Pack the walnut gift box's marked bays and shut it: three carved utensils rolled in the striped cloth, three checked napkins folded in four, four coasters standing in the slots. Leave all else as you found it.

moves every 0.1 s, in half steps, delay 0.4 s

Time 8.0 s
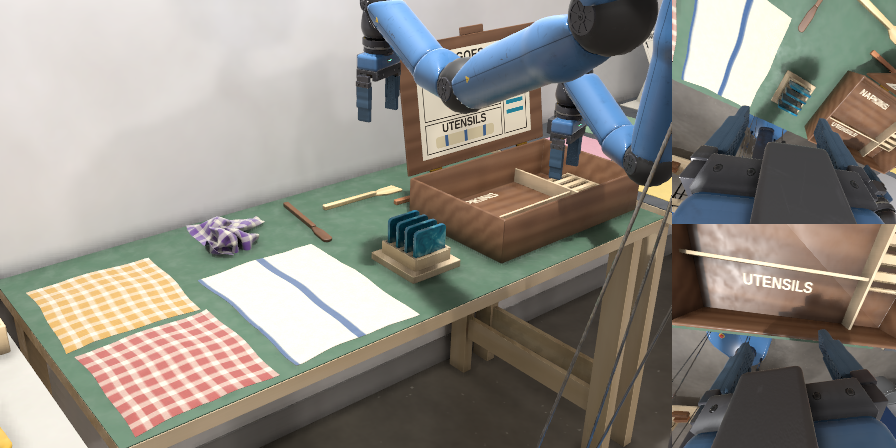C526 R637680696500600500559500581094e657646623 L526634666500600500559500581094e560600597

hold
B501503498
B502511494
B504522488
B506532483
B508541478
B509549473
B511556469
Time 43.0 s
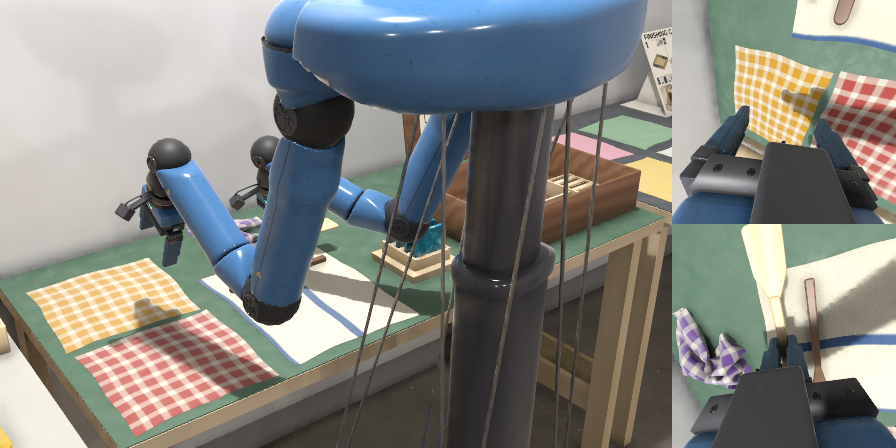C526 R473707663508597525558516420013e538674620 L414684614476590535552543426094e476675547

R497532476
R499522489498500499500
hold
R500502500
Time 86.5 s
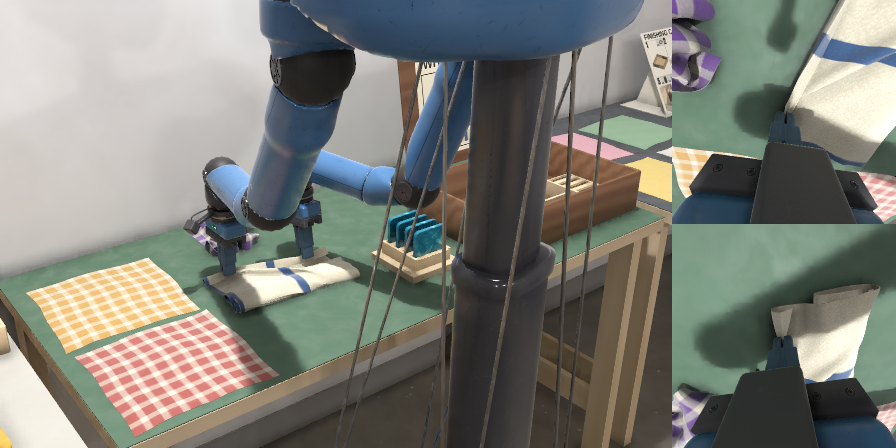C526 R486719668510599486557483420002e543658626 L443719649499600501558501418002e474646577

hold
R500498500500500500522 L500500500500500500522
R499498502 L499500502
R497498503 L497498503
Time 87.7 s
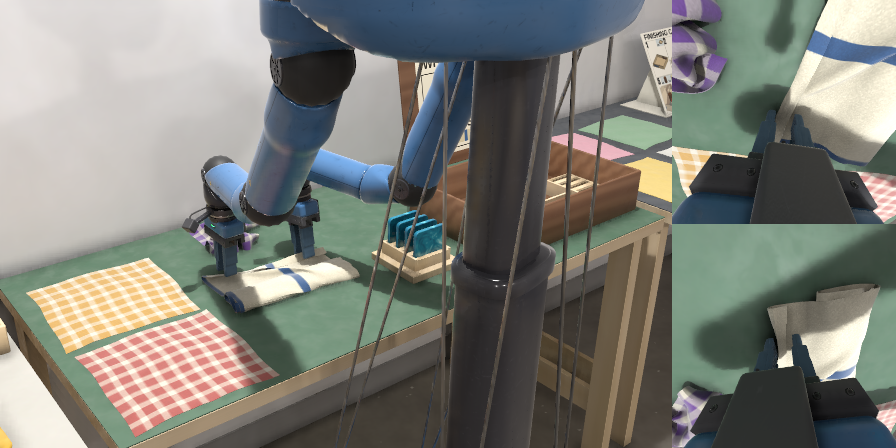C526 R485719669510599486557483420024e542657628 L442719651499600500558501418024e473644579

hold
R501492498e500492500 L500492500e499490502
R501476498e500476500 L500476500e499476502
R500460500e500462500 L500460500e500462500
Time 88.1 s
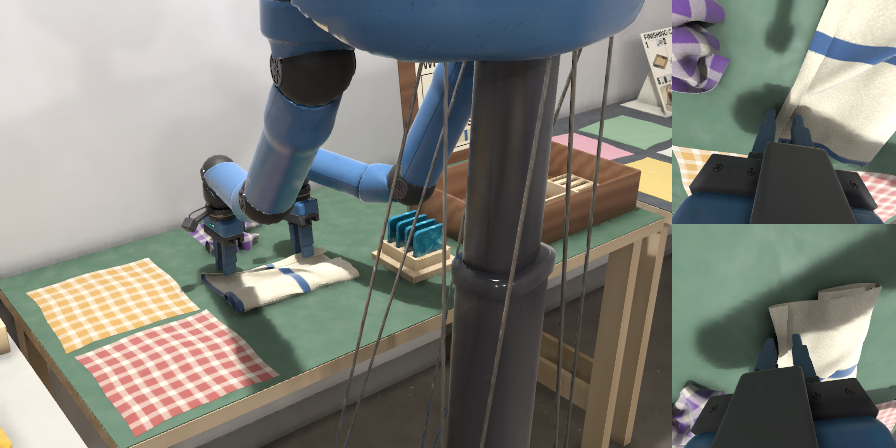C526 R485718670510599486557483420024e541657628 L442719651499600500558501418024e473644579

R502452501e500458500 L501452498e500458500
R502450501e500458500 L501450498e500458500
R500456500e500458500 L501456498e500458500
R498466499e499458502 L500466500e499456504
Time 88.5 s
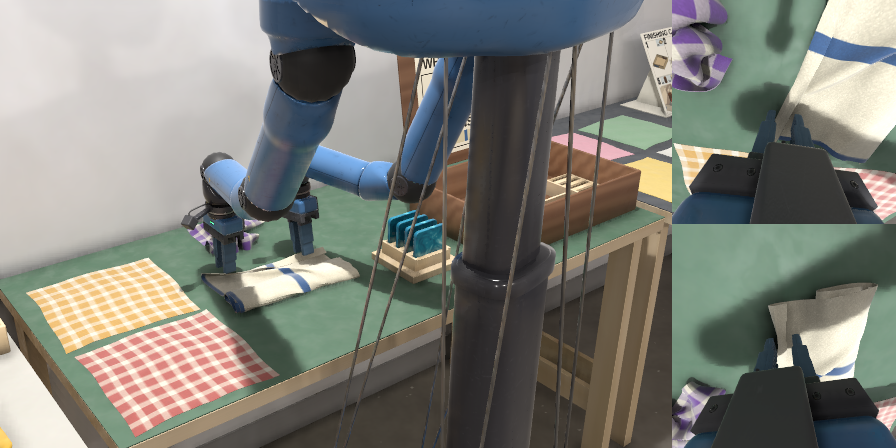C526 R485716670510598486557483420024e541655628 L442716651499600500558501418024e473641579

R500482500e500474500 L500484500e499472504
R500496500
hold
hold
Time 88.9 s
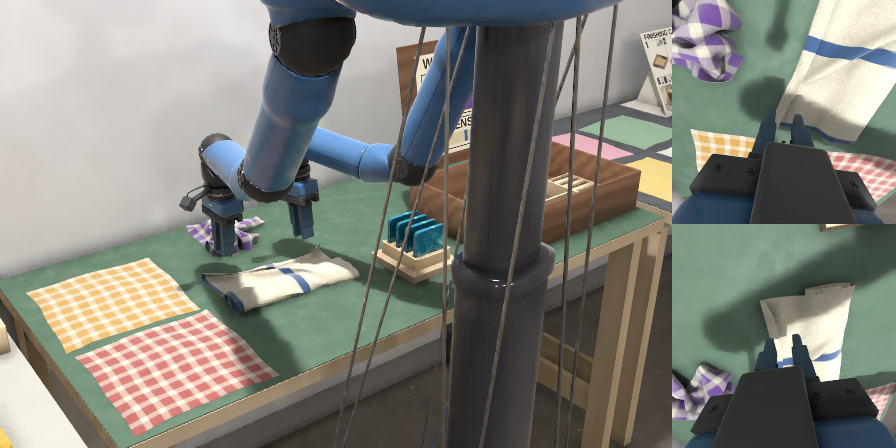C526 R485705670510599486557483420024e541645628 L442706651499600500558501418024e473632579

hold
R503496499499498502500 L501498498500496500500
R504494499500494506505 L502498494500490500505
R508494502501488511500 L503496490503482499500
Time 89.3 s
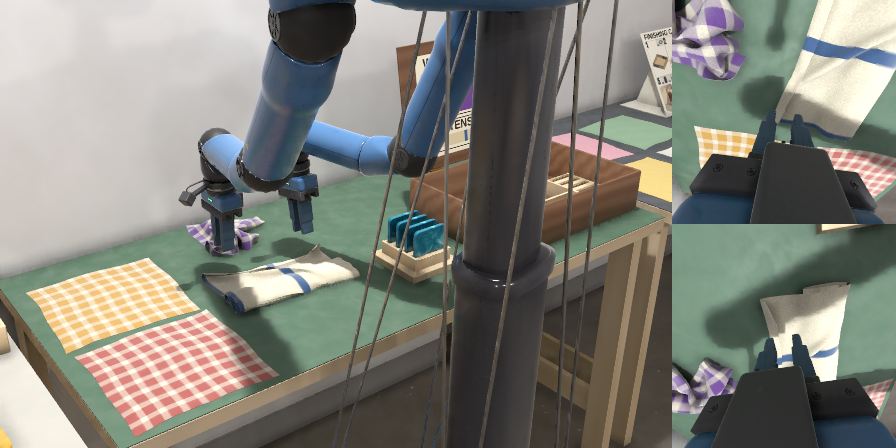C526 R485704670510599486557483420024e541642628 L442704651499600500558501418024e473628579

R510490503502484515511 L504496489504476499510
R510488501502480520500 L502496486504470501500
R512486502501476523505 L503496484502466501504
R512486502501474523500 L503496484504464499500
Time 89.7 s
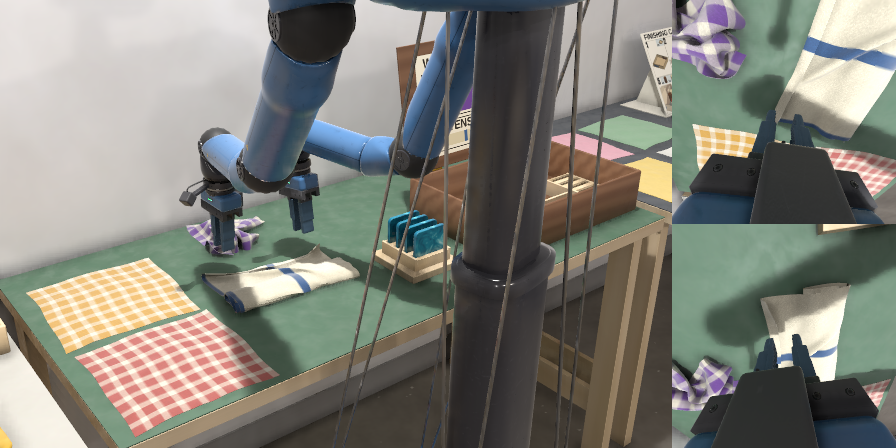C526 R485703670509599486559484421024e542642627 L442704651499600500561501421024e473629578

R511486504503474524505 L503496482504462499505
R511486504503476524500 L503496482504462499500
R512484502502476521506 L501496484504464501505
R512484502502474521500 L501498482502464501500
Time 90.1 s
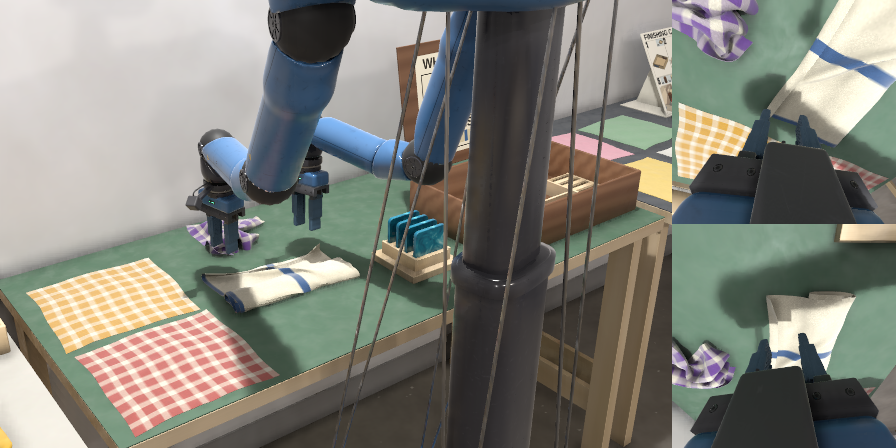C526 R487701670496599488572495431040e549645624 L442703648499600503577503436038e475633574

R512486502501474523505 L503496484503464499505
R512486502503476524500 L503496484504464499500
R513484500503476524504 L501496482504462501505
R513484500501476523500 L501496482504462501500
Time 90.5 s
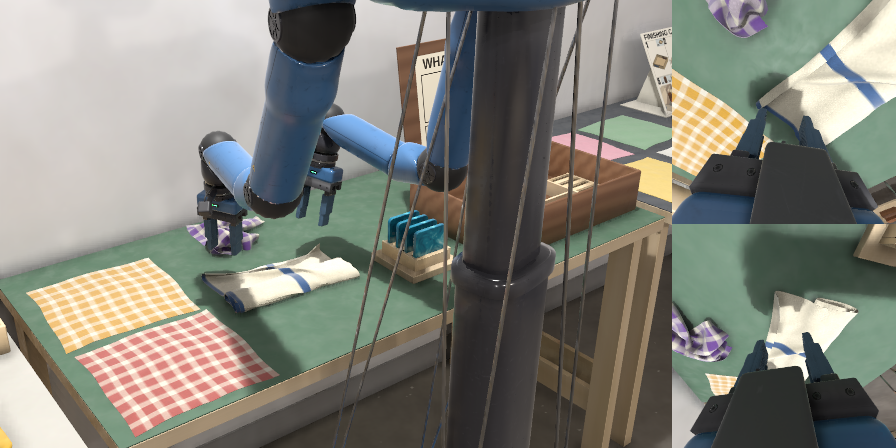C526 R490697671481597488584510446051e555647620 L443702644498600506592504461048e477636568

R513486500501476523503 L503496482504464499505
R511488499502478526500 L507498485503464499500
R511492497502480526500 L510498488501464498504
R511492497502480526500 L514498490501464498500
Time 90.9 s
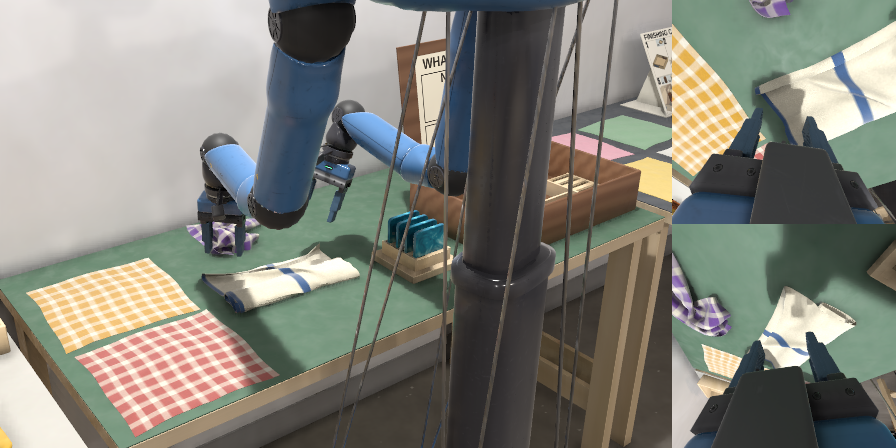C526 R492694671466593485589527464060e560647616 L443701640496600508599505488058e479639563

R511490497502480528505 L518500491501464496505
R511490497502480528500 L519500491501464496500
R512492495502480526500 L518500491501464496505
R512490495502480526500 L518500491501464496500
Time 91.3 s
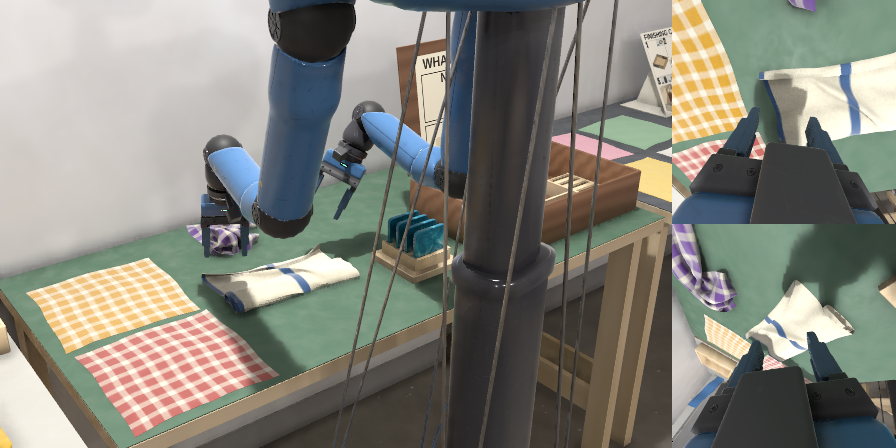C526 R495691671452585479587544480063e563648614 L445701637494599508598504517067e481641559

R511490497502480528505 L517500493501464496504
R511490497502480528500 L518500491501464498500
R512490495502478526500 L518500491501464498505
R514490496502478526500 L517500493501464496500
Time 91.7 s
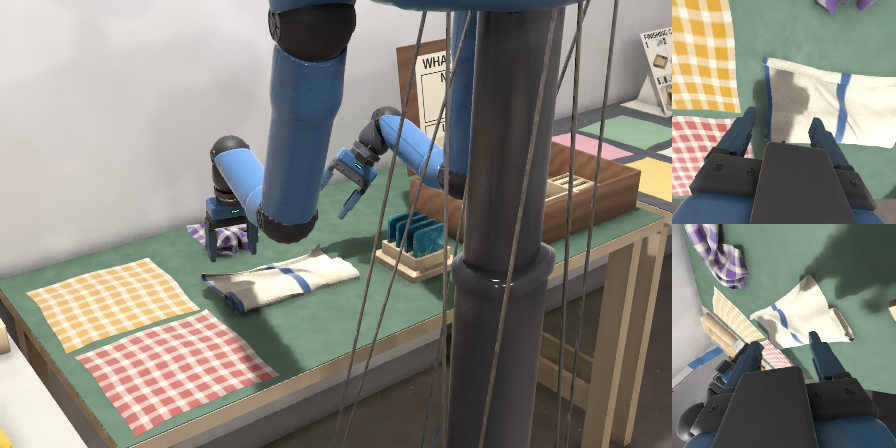C526 R498689670439574472578562494068e565648613 L449701635495600508590502544077e483642557

R514488496502480528504 L518500491501464496505
R514488496502480528500 L518500491501462496500
R514490496502480526500 L518500491501462496503
R512490495503482524500 L519500493501464496500
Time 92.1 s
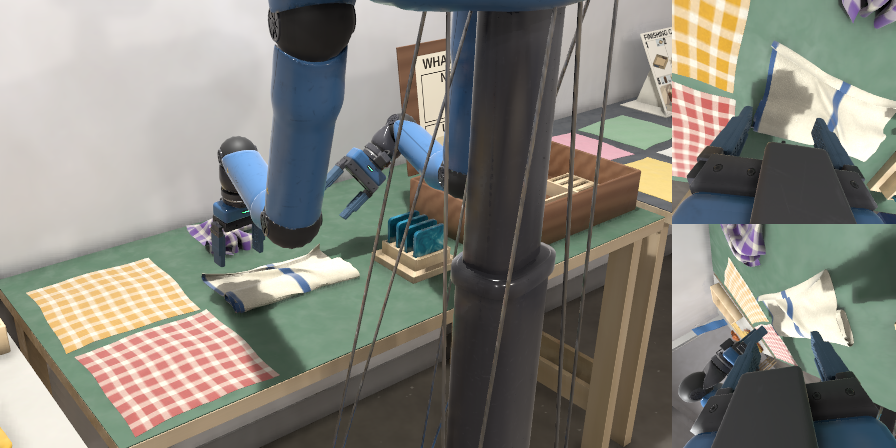C526 R500687669430561463563577507073e565648615 L452701633494600507574499567086e485643554

R511492497502484520503 L518500497501464496500
R509494499500488515500 L519502500499464497500
R504496499500494508500 L518504501499464497500
R503500499501498504500 L518504501499464497500
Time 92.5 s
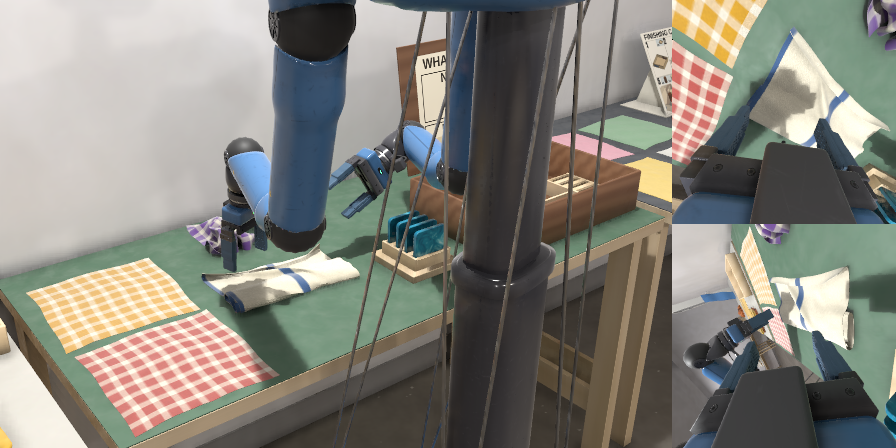C526 R503685668425546453544588517077e564647619 L456701631495600506552497586094e486644552

L518504501499464497500
L518504501499464497500
L518504503499464497500
L520504504499462497500
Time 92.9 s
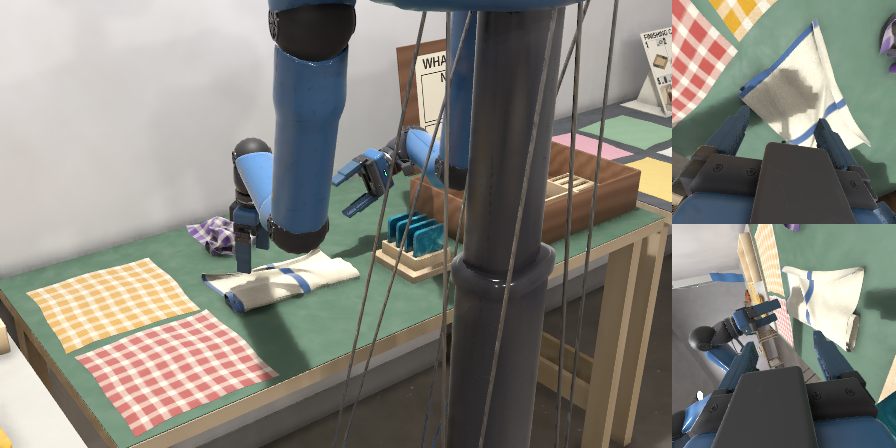C526 R505684668424538447531593521080e564647622 L460702631496600505526496597094e487644552

L520504504499462497500
L518504503501464498500
L518504503501464498500
L518504501499464496500
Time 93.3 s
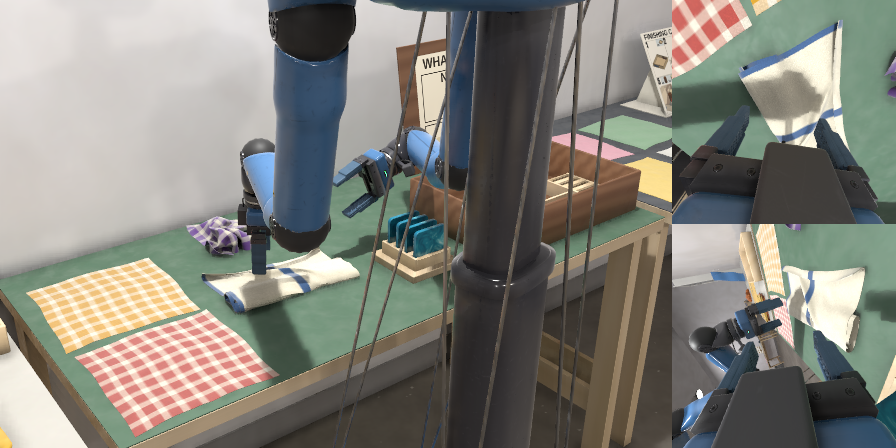C526 R505684668424537446530593522080e564647622 L464703631496600503498497600094e488644553

L518502501499464496500
L516502503499468497500
L514502502498472499500
L511502504500480500500
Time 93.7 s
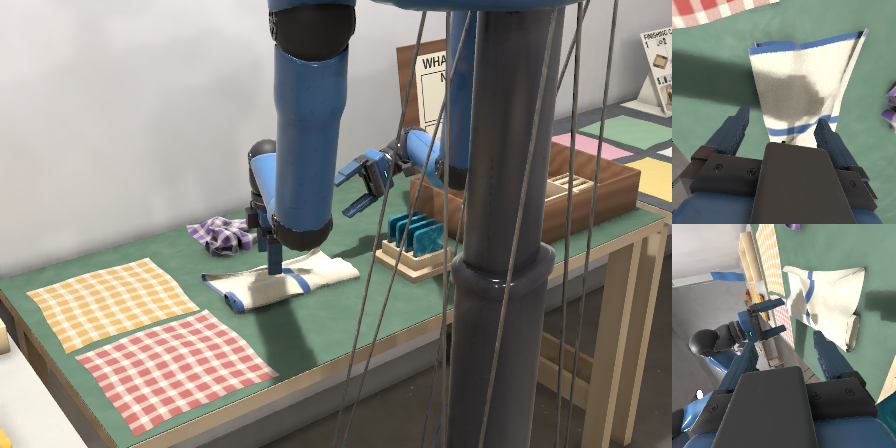C526 R505684668424537446530593522080e564647622 L468704632497600501470498595094e489644553

L506502502500488500500
hold
hold
L502502501
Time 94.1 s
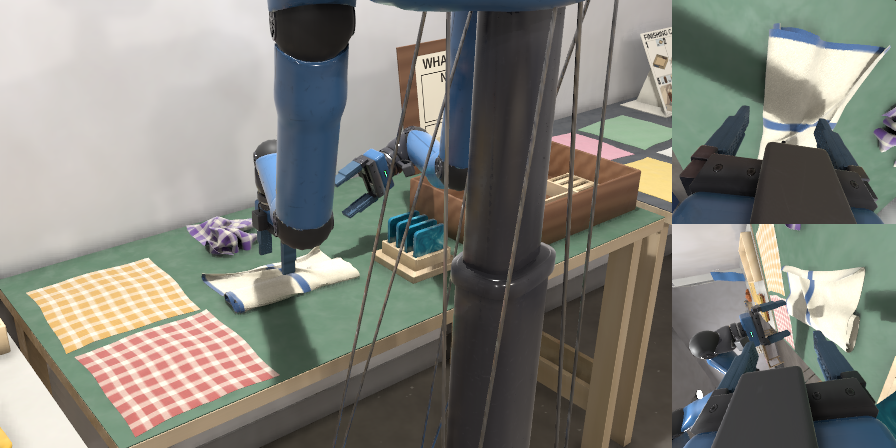C526 R505684668424537446530593522080e564647622 L472704632499600500447500585094e489644554

L502506501
L501514503501502498500
L503520503501504498500
L503524505500504500500
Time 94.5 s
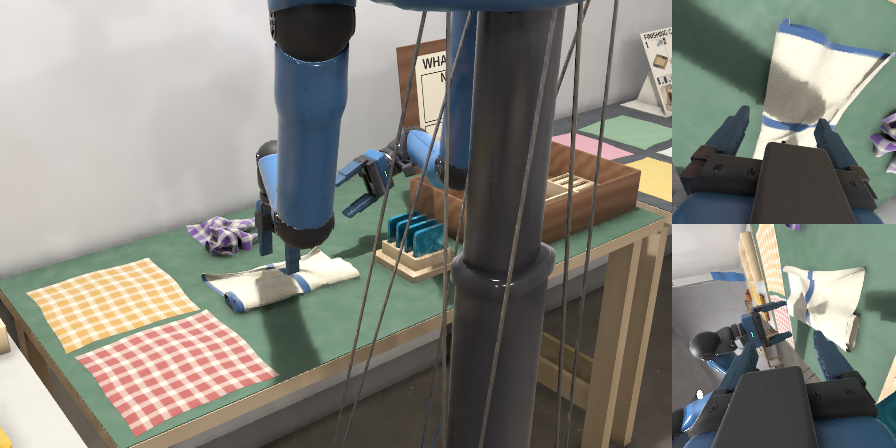C526 R505684668424537446530593522080e564647622 L473705633499600500442500582094e489644555

L503528505500504500500
L503530505500506500500
L505530506
L503528505502502501500
